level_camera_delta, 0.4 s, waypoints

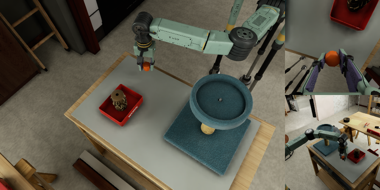R -43 788 656, 0 100 0, -96 0 28, 37. Camera 922, -7 85 53, 100 8 0

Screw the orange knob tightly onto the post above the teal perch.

R571389420500457499463
